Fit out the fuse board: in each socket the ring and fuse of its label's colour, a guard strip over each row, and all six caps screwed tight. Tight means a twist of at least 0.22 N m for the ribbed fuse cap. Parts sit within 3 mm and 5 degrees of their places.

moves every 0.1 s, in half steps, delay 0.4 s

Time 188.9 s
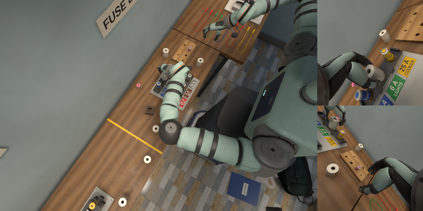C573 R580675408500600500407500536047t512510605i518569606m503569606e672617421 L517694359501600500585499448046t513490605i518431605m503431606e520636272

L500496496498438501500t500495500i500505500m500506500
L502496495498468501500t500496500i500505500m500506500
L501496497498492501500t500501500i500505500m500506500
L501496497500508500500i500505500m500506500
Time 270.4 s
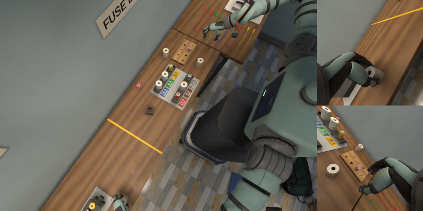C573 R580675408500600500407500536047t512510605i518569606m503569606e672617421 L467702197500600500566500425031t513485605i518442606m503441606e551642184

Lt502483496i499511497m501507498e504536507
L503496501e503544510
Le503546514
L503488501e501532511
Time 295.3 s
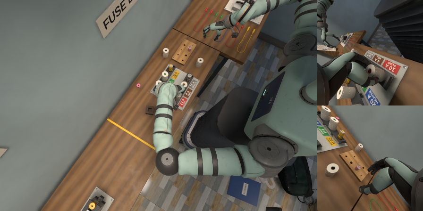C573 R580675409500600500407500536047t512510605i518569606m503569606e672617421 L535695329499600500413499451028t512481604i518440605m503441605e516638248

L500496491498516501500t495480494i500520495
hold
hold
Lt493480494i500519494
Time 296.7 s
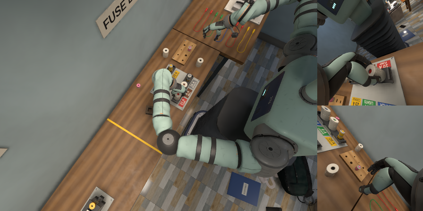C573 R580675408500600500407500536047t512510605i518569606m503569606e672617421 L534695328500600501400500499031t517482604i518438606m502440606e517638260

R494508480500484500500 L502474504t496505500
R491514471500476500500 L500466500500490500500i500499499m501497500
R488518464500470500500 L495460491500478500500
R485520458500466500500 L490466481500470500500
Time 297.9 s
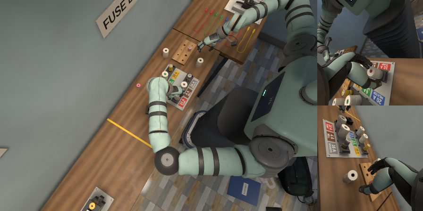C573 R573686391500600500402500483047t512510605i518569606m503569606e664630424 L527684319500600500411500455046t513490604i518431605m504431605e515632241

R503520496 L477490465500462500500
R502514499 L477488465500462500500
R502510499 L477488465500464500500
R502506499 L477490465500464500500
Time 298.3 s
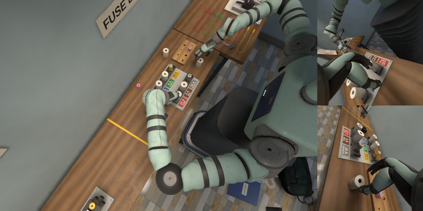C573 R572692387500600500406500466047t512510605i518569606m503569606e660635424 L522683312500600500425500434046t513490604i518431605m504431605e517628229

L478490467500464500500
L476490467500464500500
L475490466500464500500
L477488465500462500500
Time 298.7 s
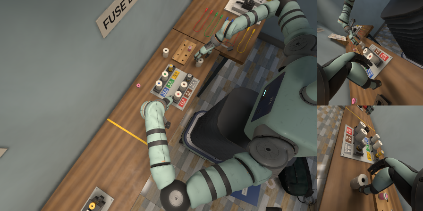C573 R572695387500600500406500466047t512510605i518569606m503569606e660637423 L516681304500600500450500413046t513490604i518431605m504431605e521624217

L478488467500462500500
L478490467500464500500
L478490467500464500500
L477488465500464500500
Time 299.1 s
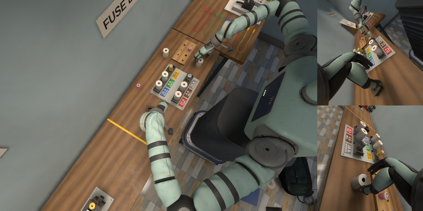C573 R572695387500600500406500466047t512510605i518569606m503569606e660637423 L510679297500600500477500403046t513490604i518431605m504431605e526620208

L477488465500464500500
L478490467500462500500
L478490467500462500500
L482490471500470500500
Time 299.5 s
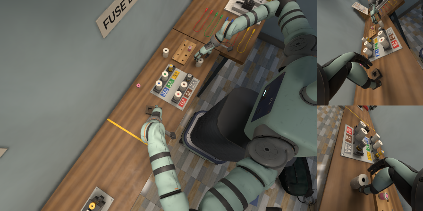C573 R572695387500600500406500466047t512510605i518569606m503569606e660637423 L505677289500600500504500400046t513490604i518431605m504431605e531615202

L486492478498478501500
L492494489498488501500
L498496496500496500500
hold
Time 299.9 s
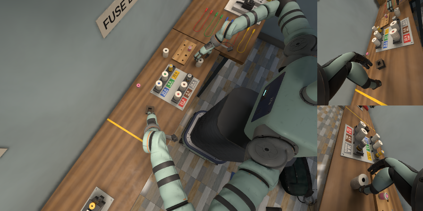C573 R572695387500600500406500466047t512510605i518569606m503569606e660637423 L500676283500600500528500404046t513490604i518431605m504431605e536611197

hold
hold
hold
hold
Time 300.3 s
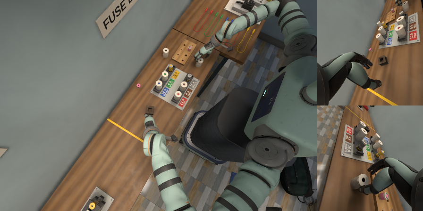C573 R572695387500600500406500466047t512510605i518569606m503569606e660637423 L499675282500600500533500406046t513490604i518431605m504431605e536610196

L503498501
L504498503
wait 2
R502506499
R504514498
R504522498
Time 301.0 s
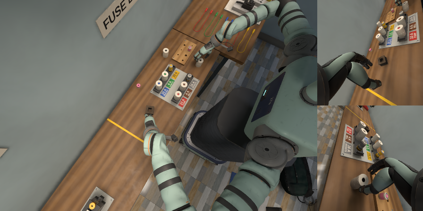C573 R572695387500600500406500466047t512510605i518569606m503569606e660637423 L499675282500600500533500406046t513490604i518431605m504431605e536611197

R502528499t501504500i500497500m500497500
R502522499t501506500i500495500m500495500
R502512499m500495500
R502504499t500505500i500494500m500494500
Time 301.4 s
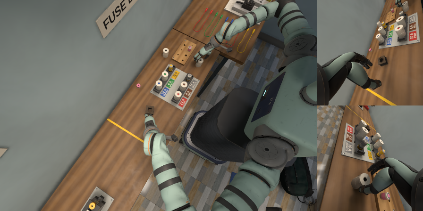C573 R572698387500600500406500466047t512510605i518569606m503569606e660639423 L499675282500600500533500406046t513490604i518431605m504431605e536611197

Rt500504500i500494500m500494500
Rt500504500i500493500m500494500
Rt500501500m500494500
Rt500505499i500496499m500498499
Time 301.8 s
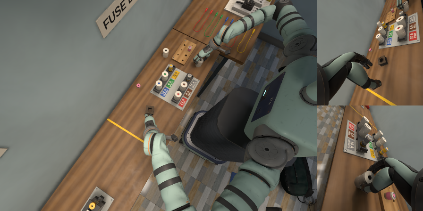C573 R572702387500600500406500466034t513516605i518563606m503563606e660642423 L499675282500600500533500406046t513490604i518431605m504431605e536611197

Rt501515496i499491497m500496498
Rt502525493i499486495m501494497
Rt502526492i499484495m501493497
R502496499m501491497
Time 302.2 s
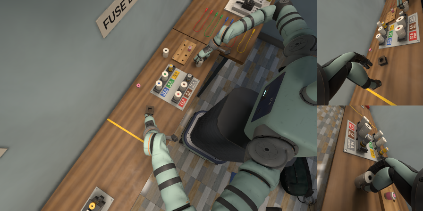C573 R572702387500600500406500466030t513516605i518559606m503559606e660642423 L499675282500600500533500406046t513490604i518431605m504431605e536611197

R502486499500494500500
R497472499500488500500
R484466495500478500500i499484495
R470466491500470500500
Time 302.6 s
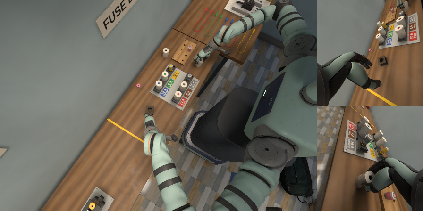C573 R572702387500600500406500465028t513518604i518559605m504559605e660642423 L499675282500600500533500406046t513490604i518431605m504431605e536611197

R461468487500466500500
R456470485500466500500
R456472485498466501500
R456474485499466503500 L504496498
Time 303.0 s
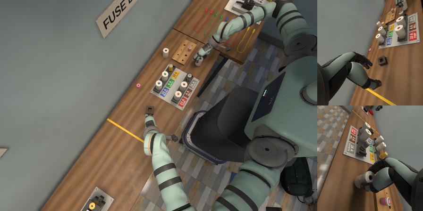C573 R568696386500600500413500452028t513518604i517559605m504559605e655639424 L499675282500600500533500406046t513490604i518431605m504431605e536611197

R459474486501466502500
R459472486500466500500
R456474485500466500500
R456474485501466502500
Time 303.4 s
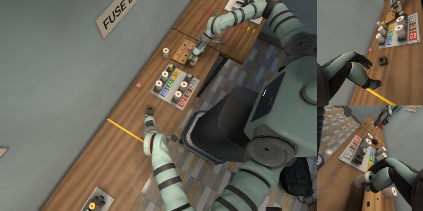C573 R557690383500600499431499428028t513518604i517559605m504559605e642640423 L499675282500600500533500406046t513490604i518431605m504431605e536610196

R457474487501466502500
R457472487501466502500
R457472487501466502500
R457474487500466500500
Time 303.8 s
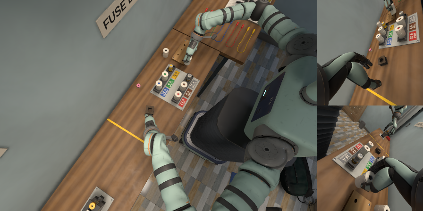C573 R548685380500600499449499414028t513518604i517559605m504559605e628641420 L499675282500600500533500406046t513490604i518431605m504431605e536610196

R456474485502466499500
R459474486503466501500
R459474486501466502500
R461480487501468502500
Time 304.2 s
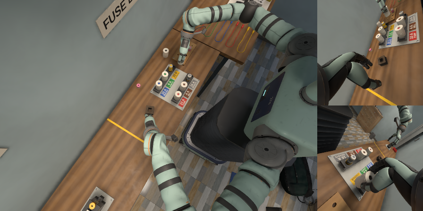C573 R536679377500600499478499403028t513518604i517559605m504559605e612639413 L499675282500600500533500406046t513490604i518431605m504431605e536610196

R475496491501476502500
R488512495500482500500
R497518499500490500500
R501516502
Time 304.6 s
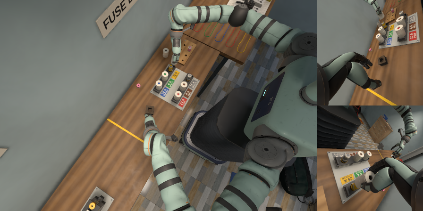C573 R528675374500600500500500400028t513518604i517559605m504559605e597635402 L499675282500600500533500406046t513490604i518431605m504431605e536610196

R503514501501500502500
R504510500
R504504500
hold
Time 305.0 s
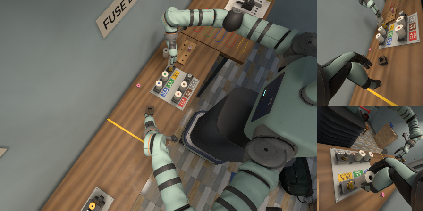C573 R525680374500600499509499400028t513518604i517559605m504559605e593636398 L499675282500600500533500406046t513490604i518431605m504431605e536610196

hold
hold
hold
hold
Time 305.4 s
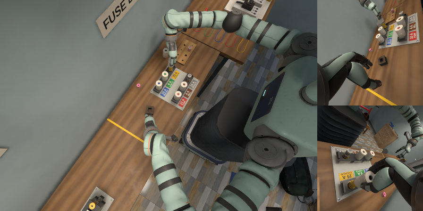C573 R526681373499600500509500400028t513518604i517559605m504559605e593637398 L499675282500600500533500406046t513490604i518431605m504431605e536610196

hold
hold
R505496502
hold
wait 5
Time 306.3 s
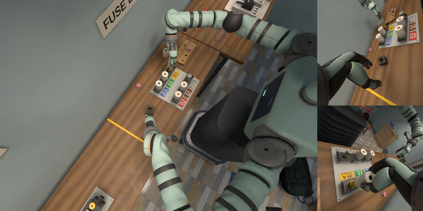C573 R526681374499600500509500400028t513518604i517559605m504559605e593637398 L499675282500600500533500406046t513490604i518431605m504431605e536610196

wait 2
R504506498
R504518498
R504532500
R504540500
R504534500
R504526500
R503516501500500500500
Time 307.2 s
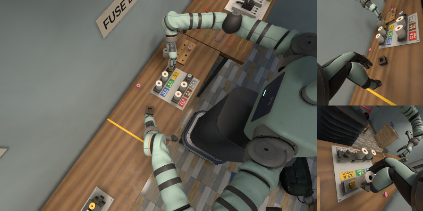C573 R526687373500600500509500400028t513518604i517559605m504559605e593640397 L499675282500600500533500406046t513490604i518431605m504431605e536610196

R503508501
R504502500
hold
hold
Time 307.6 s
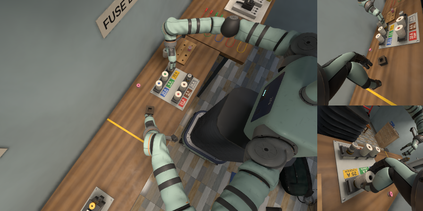C573 R526692373500600500509500400028t513518604i517559605m504559605e593643395 L499675282500600500533500406046t513490604i518431605m504431605e536610196

R504498500500506500500
R504498500500518500500
R504498498500540500500
R502498499500564500500e548508547
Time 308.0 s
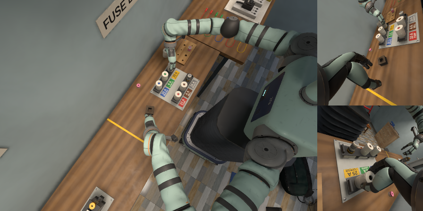C573 R526693373500600500508500400028t513518604i517559605m504559605e593643395 L499675282500600500533500406046t513490604i518431605m504431605e536610196

R502498499500586500500
R502498499500602500500
R503500501500608500500t504525492i500485496m499492498
R503500501499608503500
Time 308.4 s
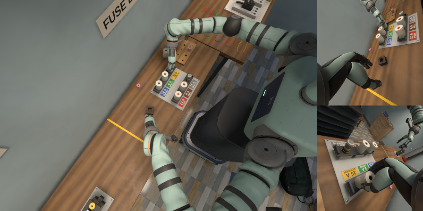C573 R526693373500600500479500402028t512518604i517558605m504559605e600645402 L499675282500600500533500406046t513490604i518431605m504431605e536610196

R502500499499608503500
R502500499498608501500
R500498500498610501500
R498498501500612500500
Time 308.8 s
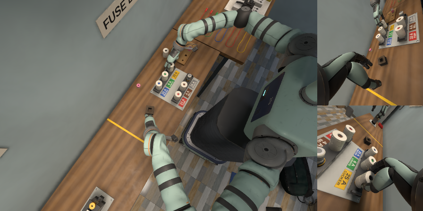C573 R526693373501600501415501447028t512519604i518559605m503559605e612641413 L499675282500600500533500406046t513490604i518431605m504431605e536610196

R500498500502610499500
R501498502503608501500
R501498502503600501500
R501498502502586499500t503518495i499488497m501493498
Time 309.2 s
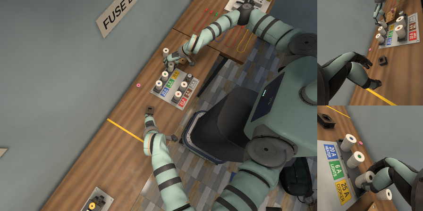C573 R525693373500600499403501526028t512519604i518559605m502560605e609641411 L499675282500600500533500406046t513490604i518431605m504431605e536611196

R501498502502556499500t501506499i500496499m500498499
R503498501502526499500t500499500i500501500m500501500
R503498501502504499500t500499500i500501500m500501500
R503498501502488499500t500499500i500502500m500502500
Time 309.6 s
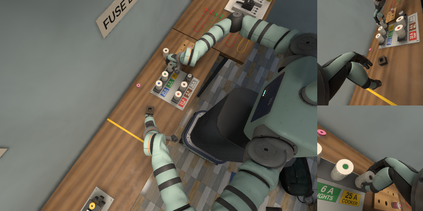C573 R525693373499600499451501587028t512519604i518559605m502560605e597642400 L499675282500600500533500406046t513490604i518431605m504431605e536610196

R503498501502462499500t501498500i500502500m500502500
R504498500500436500500t501495500i500506500m500505500
R505496502500414500500t500492500i500507500m500507500
R505496502500398500500t500494500m501505500
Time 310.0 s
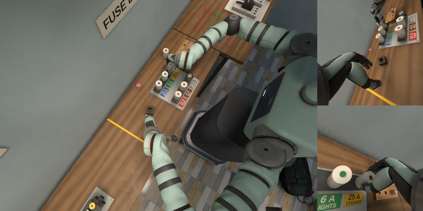C573 R525694373500600500449500586033t512517604i518561606m502562606e595642399 L499675282500600500533500406046t513490604i518431605m504431605e536610196

R505496502500392500500t500497500e556488545
R504496500498390501500
R504498500497390499500
R504496503498390501500
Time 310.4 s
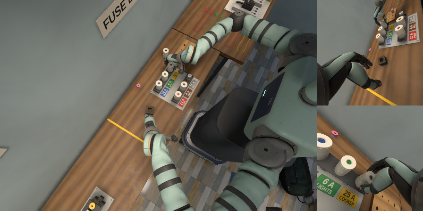C573 R525694373501600500406501535046t512510604i518568606m503568606e606643408 L499675282500600500533500406046t513490604i518431605m504431605e536610196

R500494504498390501500
R500494504498392501500
R502496499496392502500
R502496499498392501500t500504500i499497500m500497500
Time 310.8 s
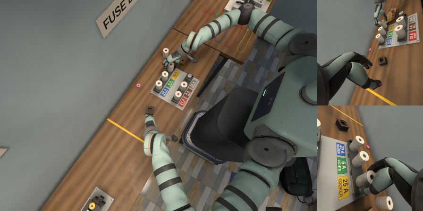C573 R526694373501600501407501463046t513510604i518569606m503569606e613640413 L499675282500600500533500406046t513490604i518431605m504431605e536610196

R502494499498400501500t500506500i499495500m500495500
R504496498498416501500t500506500m500494500
R504496500501444502500t500505500i500495500m500494500
R504496500503472501500t500504500i500494500m500494500
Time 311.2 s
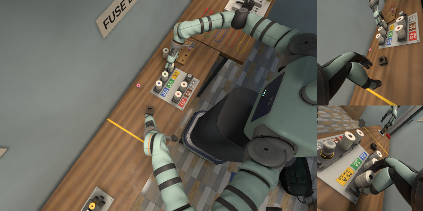C573 R526694374500600500473500404043t513511604i518567606m503567606e603644405 L499675282500600500533500406046t513490604i518431605m504431605e536610196

R504496500502496499500t500499500i500494500m500494500
R503496501502514499500i500494500m500494500
R503498501502540499500t500501500i500498500m500499500
R503498501500564500500t501511498i500493498m500496498
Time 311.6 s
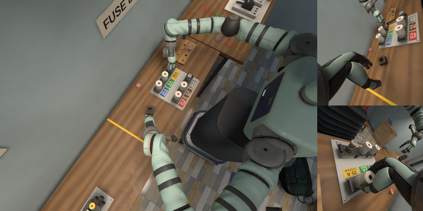C573 R526694373500600499508499400033t513515604i517562606m503561606e593643396 L499675282500600500533500406046t513490604i518431605m504431605e536610196

R504498503500588500500t501521496i500488496m500494497
R502498504500604500500t502525493i499484495m501491496e568490559
R502498504501610502500
R504498503501610502500
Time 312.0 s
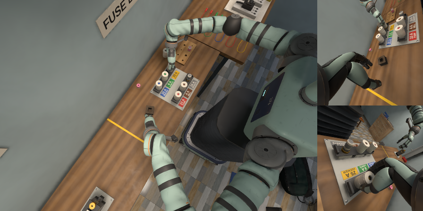C573 R526694373500600500480500402031t513515604i518558606m503559606e600644402 L499675282500600500533500406046t513490604i518431605m504431605e536610196

R503498501498606501500i499484495m500490497
R503498501498604501500t502521494
R503498501499608503500
R503496501499610503500
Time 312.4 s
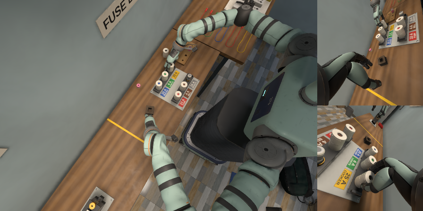C573 R525694373501600501416501446028t513518604i518558605m504559605e611639413 L499675282500600500533500406046t513490604i518431605m504431605e536611196

R503496501501610502500
R503498501501610502500
R503496501501600502500
R504496500502586499500t501517495i499487496m501492497
